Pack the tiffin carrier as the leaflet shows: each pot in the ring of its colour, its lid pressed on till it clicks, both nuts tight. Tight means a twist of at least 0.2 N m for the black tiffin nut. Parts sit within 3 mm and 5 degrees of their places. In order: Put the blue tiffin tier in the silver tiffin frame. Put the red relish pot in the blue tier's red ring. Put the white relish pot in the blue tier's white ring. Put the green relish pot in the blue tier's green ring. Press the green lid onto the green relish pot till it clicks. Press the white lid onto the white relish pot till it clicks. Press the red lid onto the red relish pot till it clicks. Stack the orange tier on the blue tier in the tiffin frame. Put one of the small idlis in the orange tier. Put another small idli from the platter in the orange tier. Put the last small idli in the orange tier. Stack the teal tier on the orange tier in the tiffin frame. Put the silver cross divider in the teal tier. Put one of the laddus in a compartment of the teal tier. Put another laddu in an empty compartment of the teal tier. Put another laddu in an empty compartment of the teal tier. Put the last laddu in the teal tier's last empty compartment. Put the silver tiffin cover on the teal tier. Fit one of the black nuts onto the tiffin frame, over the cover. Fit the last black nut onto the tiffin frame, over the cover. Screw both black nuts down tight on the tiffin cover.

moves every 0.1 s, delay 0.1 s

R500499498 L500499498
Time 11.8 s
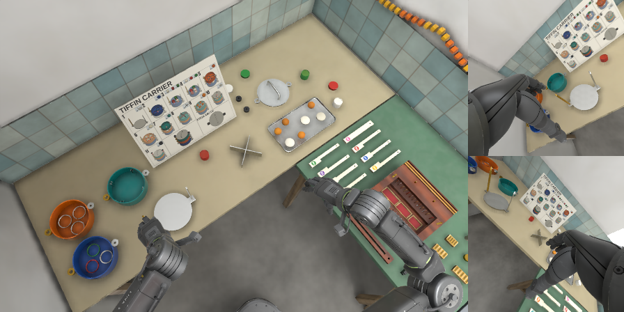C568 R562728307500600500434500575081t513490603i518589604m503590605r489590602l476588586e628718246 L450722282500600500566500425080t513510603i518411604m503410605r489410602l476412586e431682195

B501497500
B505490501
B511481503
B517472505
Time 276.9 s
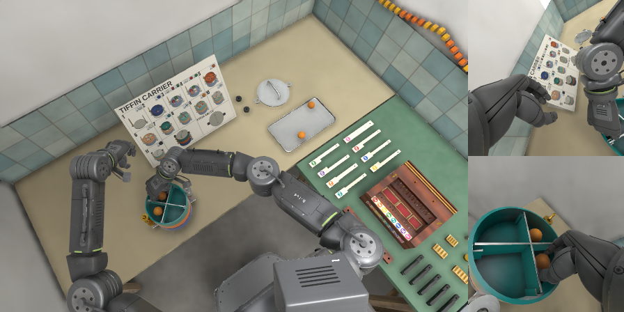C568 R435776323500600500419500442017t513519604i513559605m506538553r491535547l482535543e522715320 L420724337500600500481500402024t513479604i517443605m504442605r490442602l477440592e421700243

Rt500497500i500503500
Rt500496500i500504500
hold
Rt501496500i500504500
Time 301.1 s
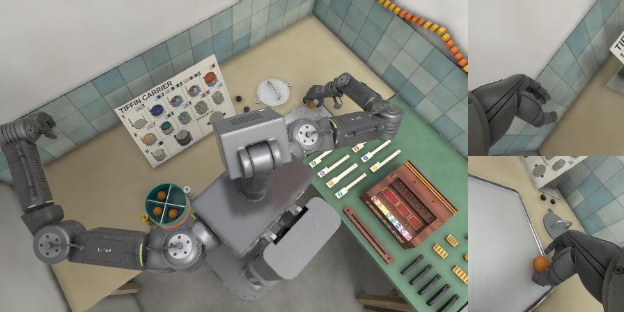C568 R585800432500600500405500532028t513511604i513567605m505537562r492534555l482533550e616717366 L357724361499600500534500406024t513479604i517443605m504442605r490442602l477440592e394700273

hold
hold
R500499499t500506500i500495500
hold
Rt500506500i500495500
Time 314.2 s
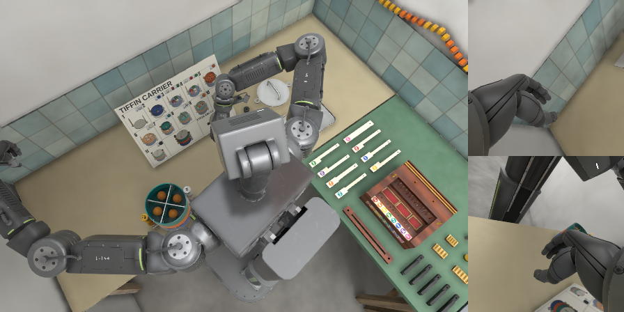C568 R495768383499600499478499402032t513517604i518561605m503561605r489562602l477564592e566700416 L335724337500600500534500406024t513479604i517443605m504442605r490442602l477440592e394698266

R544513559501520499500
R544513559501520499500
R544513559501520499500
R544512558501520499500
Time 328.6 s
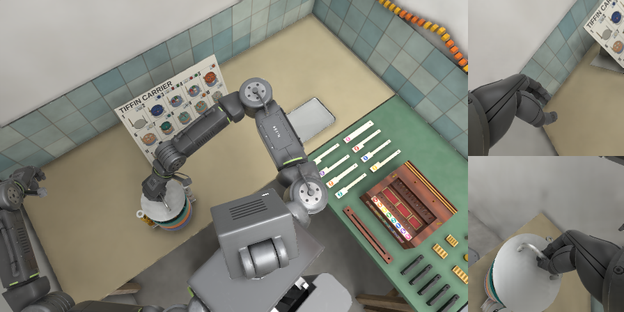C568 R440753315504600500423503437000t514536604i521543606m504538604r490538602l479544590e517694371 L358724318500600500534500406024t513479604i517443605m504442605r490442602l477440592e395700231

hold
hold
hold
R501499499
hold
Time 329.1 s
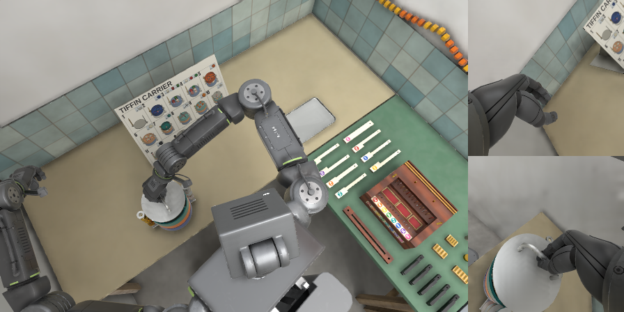C568 R440754315503600500422502437000t514536604i521543606m504538604r490538602l479544590e516695371 L358724318500600500534500406024t513479604i517443605m504442605r490442602l477440592e395700231

R502500499 L502499500
R502503499
R502505499500500499500
R502506499
R502507499
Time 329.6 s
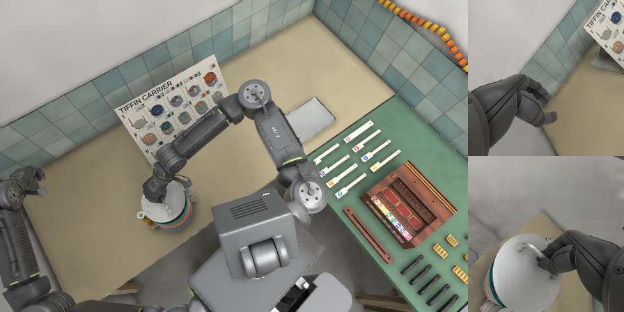C568 R440755315504600500423503437000t514536604i521543606m504538604r490538602l479544590e516696371 L358724318500600500534500406024t513479604i517443605m504442605r490442602l477440592e395700231

R502507500
R502508500
R502507500
R502506500
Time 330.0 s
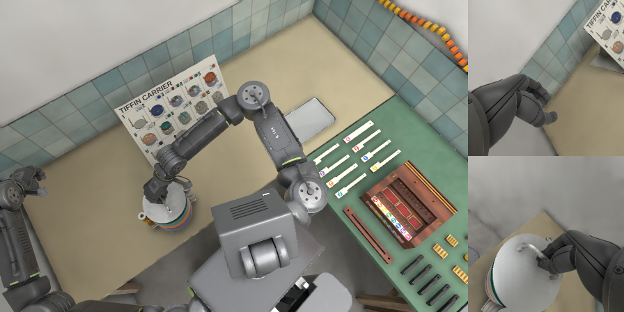C568 R440758315504600500423503437000t514536604i521543606m504538604r490538602l479544590e516697371 L358724318500600500534500406024t513479604i517443605m504442605r490442602l477440592e395700231

hold
hold
hold
R501499499
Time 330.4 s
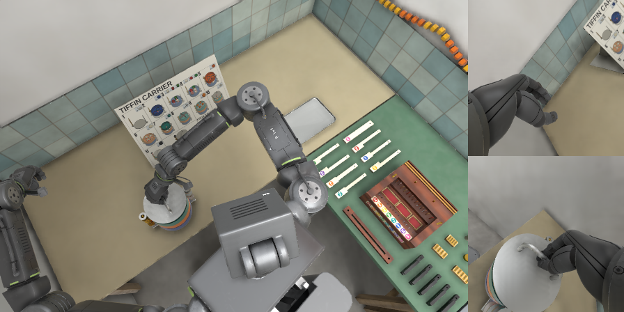C568 R440759315504600500423503437000t514536604i521543606m504538604r490538602l479544590e516698371 L358724318500600500534500406024t513479604i517443605m504442605r490442602l477440592e395700231

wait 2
R502501500
R502503500
R502506500
R501507499
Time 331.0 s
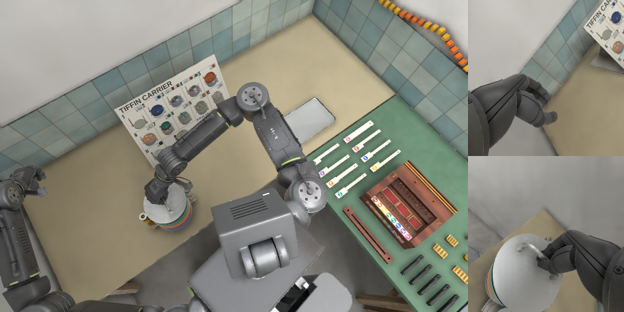C568 R440760315504600500423503437000t514536604i521543606m504538604r490538602l479544590e516699371 L358724318500600500534500406024t513479604i517443605m504442605r490442602l477440592e395700231

R501507499
R501506499
hold
hold
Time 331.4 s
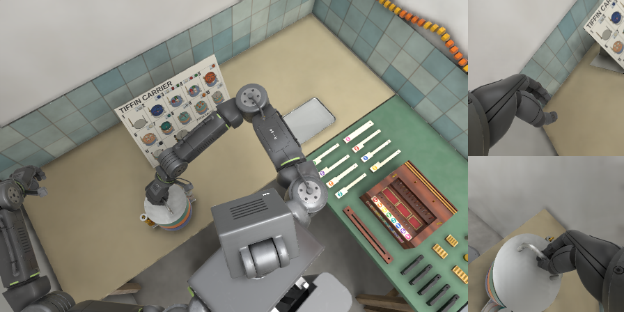C568 R440763315504600500423503437000t514536604i521543606m504538604r490538602l479544590e515700371 L358724318500600500534500406024t513479604i517443605m504442605r490442602l477440592e395700231

hold
hold
hold
R502500500
R503500501
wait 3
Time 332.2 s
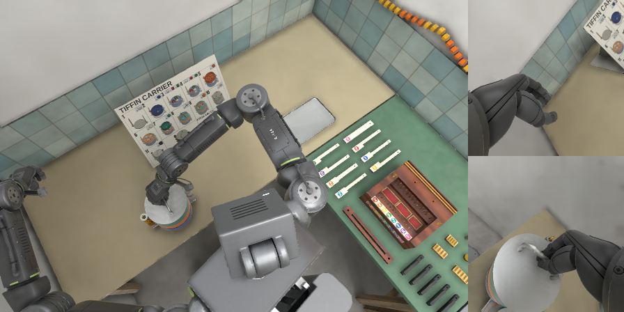C568 R440763315504600500423503437000t514536604i521543606m504538604r490538602l479544590e516700371 L358724318500600500534500406024t513479604i517443605m504442605r490442602l477440592e395700231

hold
R502501500t500508497i498495498m500499499l500501500
Rt500499500i500501500m500499500l500500501
Rm500501500r500501500l500501500
Rt500499500i500502501m500502500r500502500l500501500
Rt500499500i501503501m500503500r500503500l500503500
Rt500498500i501504501m500504501r500504500l500503500
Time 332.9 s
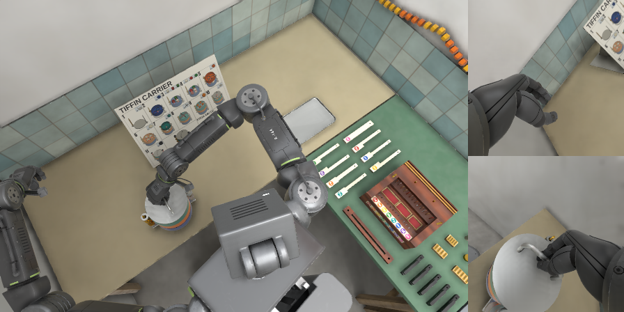C568 R441763315504600500422503437000t514533604i521544606m504540603r490540602l478546591e516700371 L358724318500600500534500406024t513479604i517443605m504442605r490442602l477440592e395700231

Rt499491500i500512500m500510501r500515502l499510501
R501499499t499486500i499513500m500516501r500515500l499514501
Rt499486500i498511498m500512500r500516500l499512501
Rt499492500i497508499m499511501l500509500
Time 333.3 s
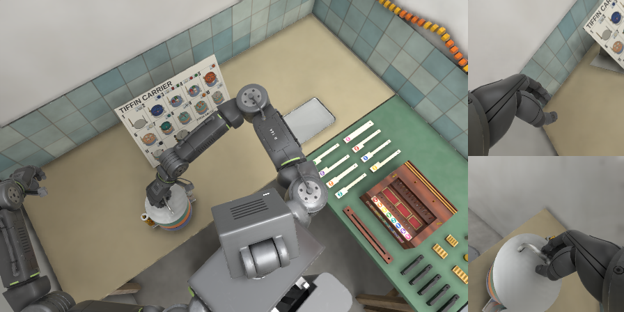C568 R441763315504600500423503437022t513521605i521556606m504554604r490556602l477559592e516700371 L358724318500600500534500406024t513479604i517443605m504442605r490442602l477440592e395700231

Rt499498500l500504500
hold
Ri499501500
hold
R502496500
R502491500
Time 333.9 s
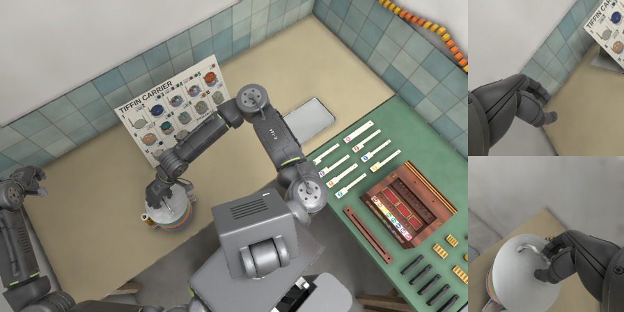C568 R441763315504600500423503437030t512518605i518561605m503560605r490561602l477563592e516700371 L358724318500600500534500406024t513479604i517443605m504442605r490442602l477440592e395700231

R502481500
R502469501e503482501 Le500500504
R506465508500503500500
R512469520500507500500
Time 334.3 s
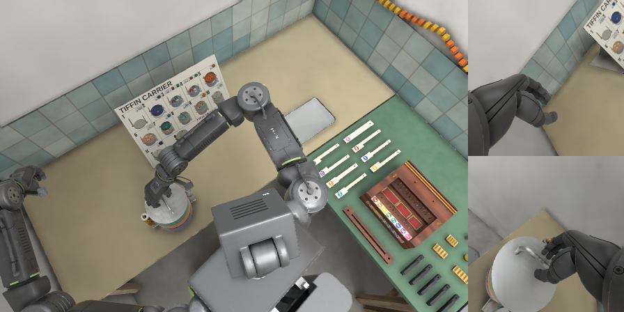C568 R441756315504600500422503437030t512518605i518561605m503560605r490561602l477563592e517695372 L358724318501600500534500406024t513479604i517443605m504442605r490442602l477440592e395700231

R520479535500512500500
R527489549500517500500
R532497558500520500500e557496513
R534501562500521501500e560499510
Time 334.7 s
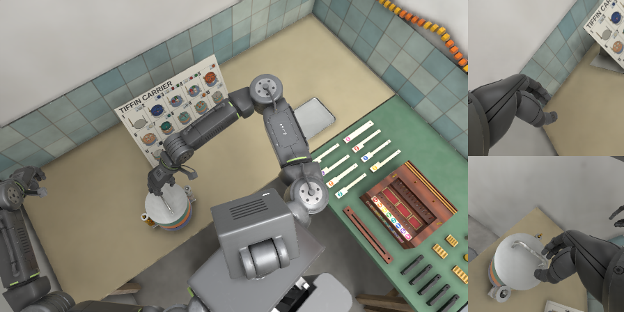C568 R447750327504600499414503449030t512518605i518561605m503560605r490561602l477563592e531693376 L358724318501600500534500406024t513479604i517443605m504442605r490442602l477440592e395700231

R534502563500522501500e559499506
R534502563500522500500
R534502564501522500500
R534502564501523500500
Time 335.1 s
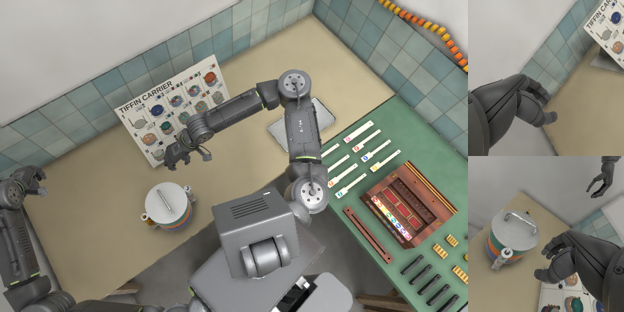C568 R457751348502600498404502471030t512518605i518561605m503560605r490561602l477563592e551693377 L358724318500600500534500406024t513479604i517443605m504442605r490442602l477440592e395700231

R535503564501523500500
R535503564501523500500
R535502563501522500500
R534502563501522500500e532501491
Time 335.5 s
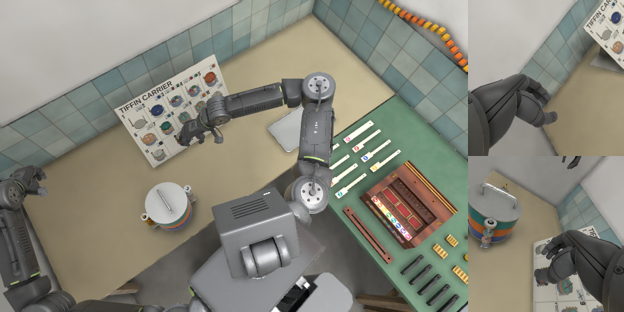C568 R468752369501600498400501497030t512518605i518561605m503560605r490561602l477563592e566695375 L358724318500600500534500406024t513479604i517443605m504442605r490442602l477440592e395700231

R534502563501522500500e525500492
R534502563501522500500
R533502563501523500500
R534502563501523500500
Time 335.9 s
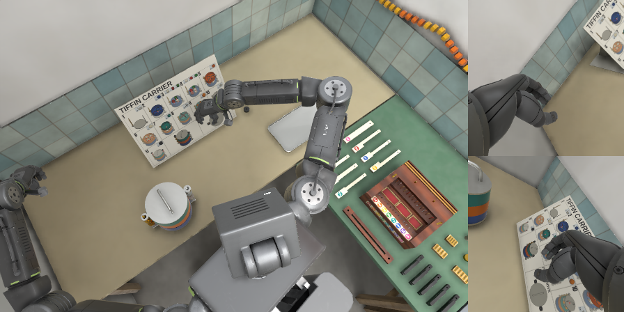C568 R479752390501600498402501521030t512518605i518561605m503560605r490561602l477563592e575695372 L358724318500600500534500406024t513479604i517443605m504442605r490442602l477440592e395700231

R534502564501523500500
R533502564501522500500
R533505563501522500500
R532509561502522499500e497501502
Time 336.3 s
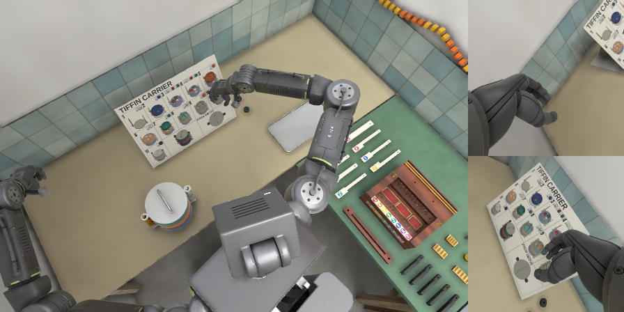C568 R490753411500600498411501546030t512518605i518561605m503560605r490561602l477563592e578696371 L358724318500600500534500406024t513479604i517443605m504442605r490442602l477440592e395700231

R531515558502521499500e492502504
R528524554502519500500e487503506
R525534548501517500500
R521543540501515500500
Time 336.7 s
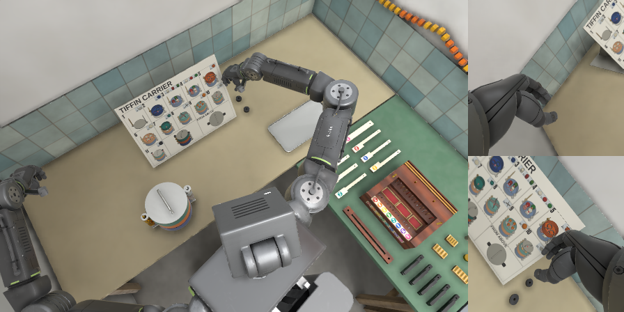C568 R500759430500600498424501565030t512518605i518561605m503560605r490561602l477563592e575698372 L358724318500600500534500406024t513479604i517443605m504442605r490442602l477440592e395700231

R516550531502511500500
R511556522502508500500
R507559514502505500500
R503560507
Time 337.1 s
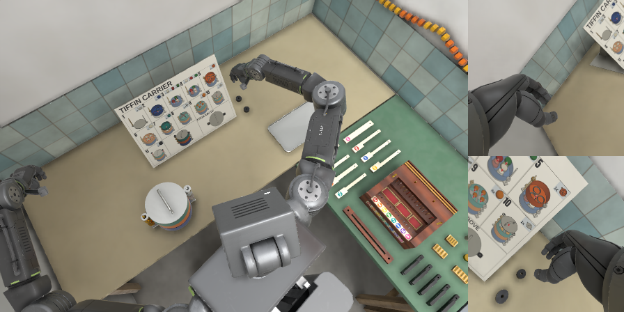C568 R505776441500600499433501574030t512518605i518561605m503560605r490561602l477563592e568704374 L358724319500600500534500406024t513479604i517443605m504442605r490442602l477440592e395700231

R501555502501502500500
R500545499
R499531498
R499517498
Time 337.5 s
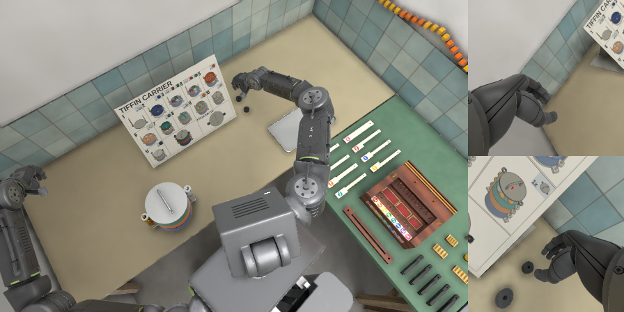C568 R506793442500600499434500575030t512518605i518561605m503560605r490561602l477563592e562712375 L358724319500600500534500406024t513479604i517443605m504442605r490442602l477440592e395700231

hold
hold
hold
hold
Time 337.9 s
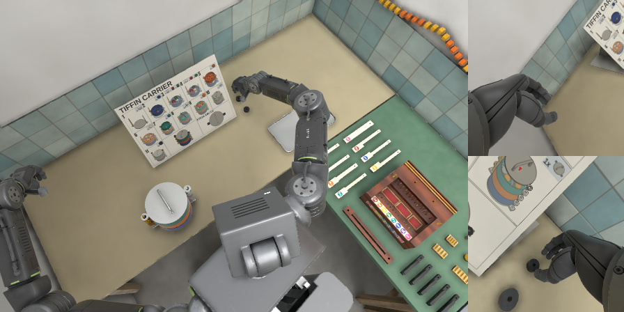C568 R506796442500600500434500575030t512518605i518561605m503560605r490561602l477563592e561714374 L358724318500600500534500406024t513479604i517443605m504442605r490442602l477440592e395700231

hold
R500499498
R499498497
hold
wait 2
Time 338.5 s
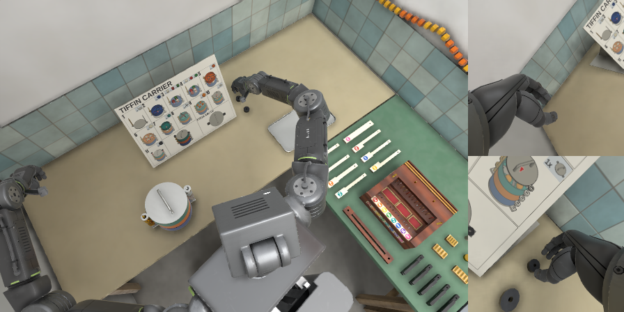C568 R505796442500600500434500575030t512518605i518561605m503560605r490561602l477563592e561713374 L358724318500600500534500406024t513479604i517443605m504442605r490442602l477440592e395700231

hold
Rt500499500i500501500
Rt500494501i500507501m500504500r500497498l500499500
Rt500484501i501517501m501513501r500484489l502489497
Rt500476500i502521500m501522501r501474472l505474485
Rt500478498i502518499m502524500r502479464l505473470
